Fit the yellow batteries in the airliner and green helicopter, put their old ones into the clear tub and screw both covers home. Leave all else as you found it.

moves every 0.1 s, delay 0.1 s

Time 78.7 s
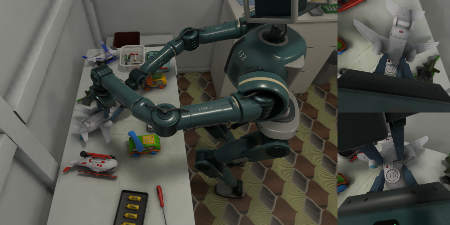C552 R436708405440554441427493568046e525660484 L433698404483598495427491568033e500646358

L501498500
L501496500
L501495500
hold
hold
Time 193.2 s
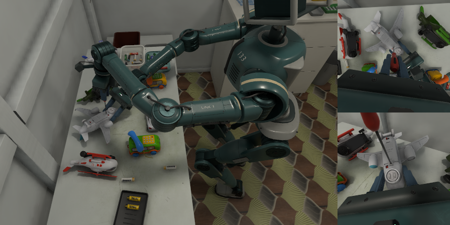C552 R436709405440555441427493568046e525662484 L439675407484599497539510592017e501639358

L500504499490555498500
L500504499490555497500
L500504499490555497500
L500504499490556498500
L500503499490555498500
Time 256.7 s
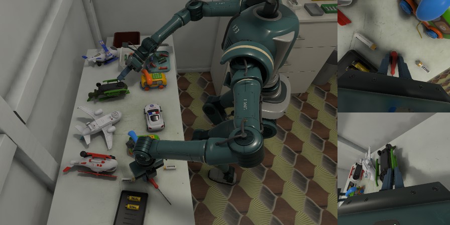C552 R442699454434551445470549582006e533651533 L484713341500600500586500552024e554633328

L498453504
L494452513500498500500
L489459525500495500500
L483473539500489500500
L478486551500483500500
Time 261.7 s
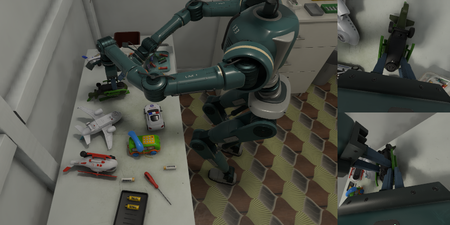C552 R442699454434551445470550582006e533651533 L438698446497600497473502596039e491645393

hold
hold
hold
L500500500500500500461
hold
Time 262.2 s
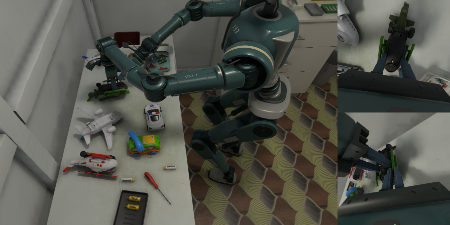C552 R442699454434551445470550582006e533651533 L438698446497600497473502596039e491645393

L500500500
hold
hold
hold
L500499500
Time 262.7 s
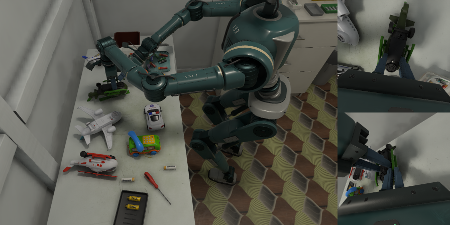C552 R442699454434551445470549582006e533651533 L438698446497600497473502596035e491645393

hold
hold
hold
hold
hold
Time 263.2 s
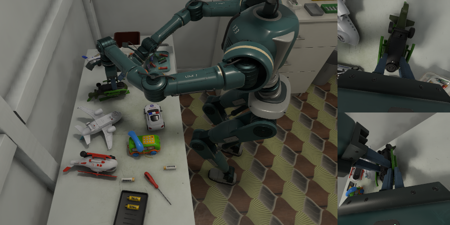C552 R442699454434551445470550582006e533651533 L438698446497600497473502596035e491645392

hold
hold
L500498500
hold
hold
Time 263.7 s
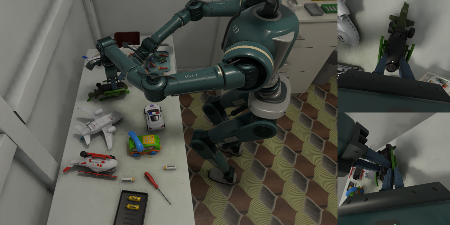C552 R442699454434551445470550582006e533651533 L438698446497600497473502596034e491645392

hold
hold
L500499500
hold
hold
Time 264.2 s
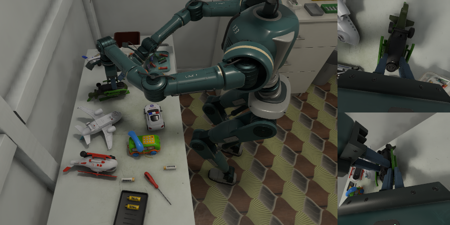C552 R442699454434551445470550582006e533651533 L438697446497600497473502596033e491645392

L500499501500500500514
L500499501500500500506
hold
hold
L500501499
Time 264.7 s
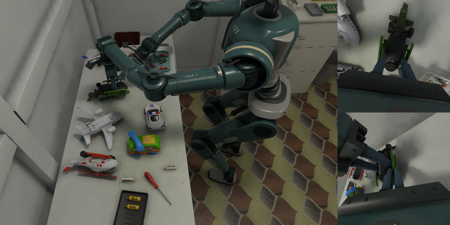C552 R442699454434551445470549582006e533651533 L438697446497600497473502596039e491644393

L500502499
L500502500
hold
hold
L500500500500500500461
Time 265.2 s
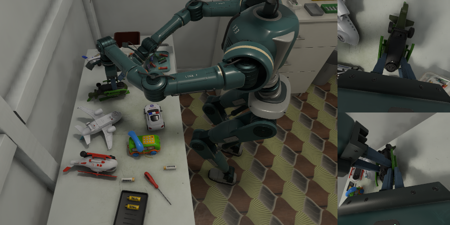C552 R442699454434551445470549582006e533651533 L438698446497600497473502596039e491645393

hold
hold
hold
hold
hold
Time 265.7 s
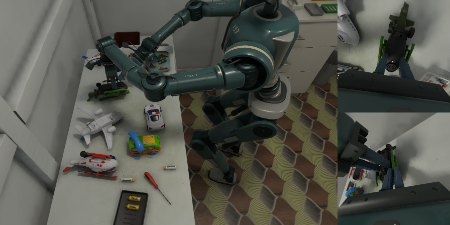C552 R442699455434551445470549582006e533651533 L438697446497600497473502596033e491645393

hold
L500501500
hold
hold
L500502500500500500514
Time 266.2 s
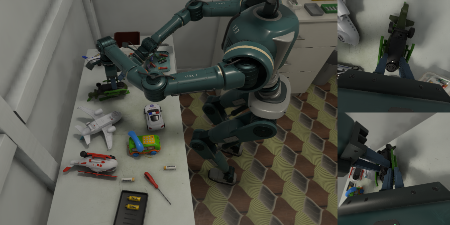C552 R442699455434551445470549582006e533651533 L438697446497600497473502596033e491645393

L500502500500500500506
hold
hold
hold
hold
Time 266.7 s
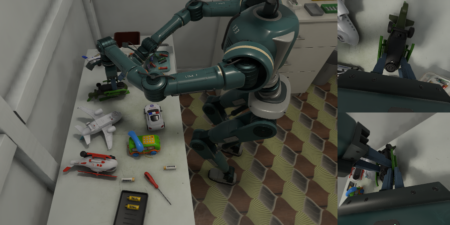C552 R442699454434551445470550582006e533651533 L438698446497600497473503596039e491645393

L500501500
hold
L500501499500500500461
hold
L499501500
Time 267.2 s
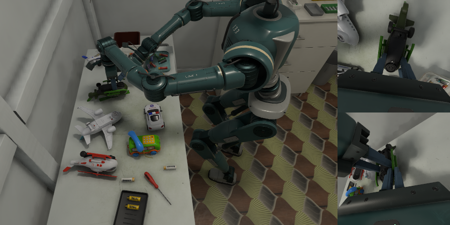C552 R442699454434551445470549582006e533651533 L438698446497600497473503596037e491645393

hold
hold
hold
hold
L500501500
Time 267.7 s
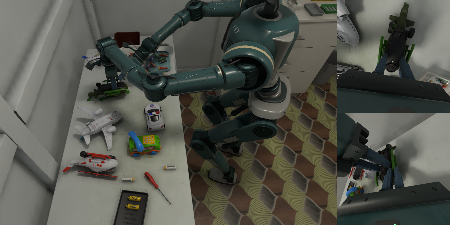C552 R442699454434551445470549582006e533651533 L438698446497600497473502596035e491645393

hold
hold
hold
hold
L500500500
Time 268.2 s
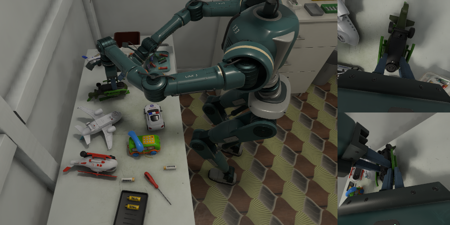C552 R442699454434551445470549582006e533651533 L438698446497600497473502596035e491645392

hold
hold
hold
hold
hold
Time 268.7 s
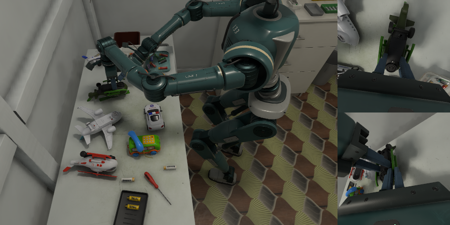C552 R442699454434551445470550582006e533651533 L438698446497600497473502596035e491645392

hold
L500499500
hold
hold
hold
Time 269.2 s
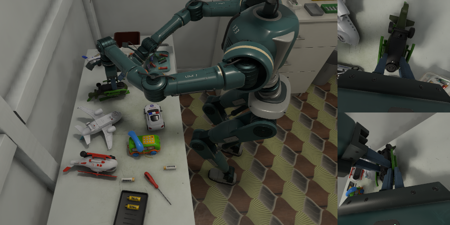C552 R442699454434551445470550582006e533651533 L438698446497600497473503596035e491645392

hold
hold
hold
L500498500
hold
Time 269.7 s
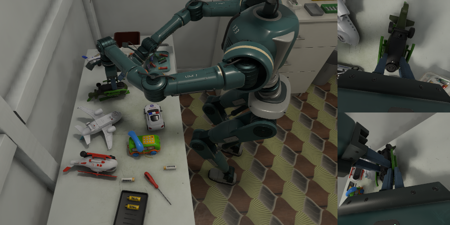C552 R442699454434551445470550582006e533651533 L438698446497600497473502596035e491645392

hold
hold
L500499500
L500498500
L500496501
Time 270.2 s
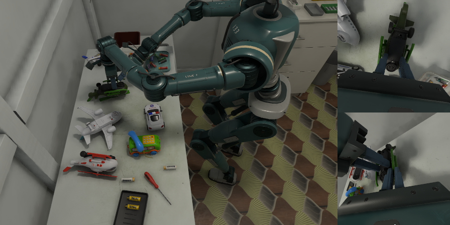C552 R442699454434551445470549582006e533651533 L438697446497600497473502596033e491644392

L500496501
L500497500
hold
hold
hold
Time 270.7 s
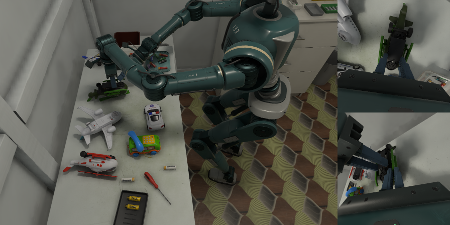C552 R442699454434551445470549582006e533651533 L438695446497600497473502596033e491644393

L502493498
L506486495500501500500
L514481487501506499500
L523480478501514499500
L531485470501525498500
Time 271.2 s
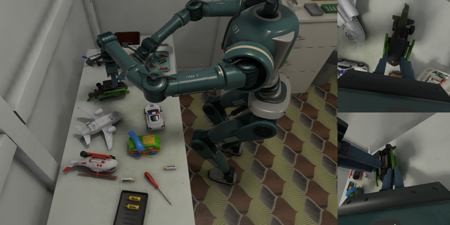C552 R442699454434551445470550582006e533651533 L441690443497600497477502597033e491642387

L537495466501533497500
L536510467501532497500
L530523472500526498500
L522537480500517498500
L515546486500507499500
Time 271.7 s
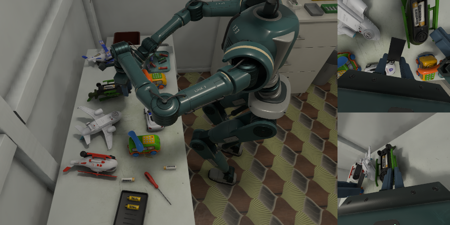C552 R442699454434551445470549582006e533651533 L459691426499600500529500596033e501643364

L509545491500502500500
L506538494
L503526497
L501514499
L500506500
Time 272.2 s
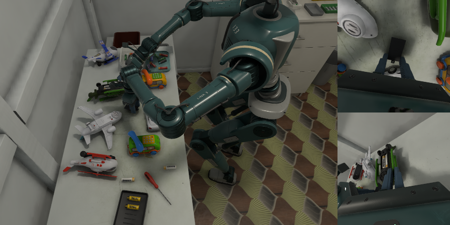C552 R442699454434551445470549582006e533651533 L464713422500600500535500594033e505650359

hold
hold
hold
hold
L500501500
